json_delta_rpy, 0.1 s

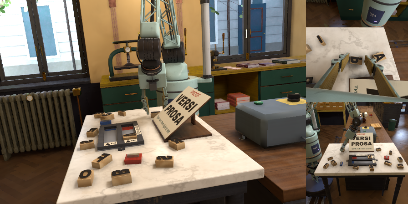R 561 4 45, -48 -13 -86, -27 96 0, 68. Base. Camera 1707 354 356, -93 -29 -23, -28 96 -8

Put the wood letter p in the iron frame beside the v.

{"arm": {"position": {"x": -0.4, "y": 0.4, "z": -0.3}, "rotation": {"roll": -0.1, "pitch": 0.2, "yaw": 0.0}, "grip": 0.26}}
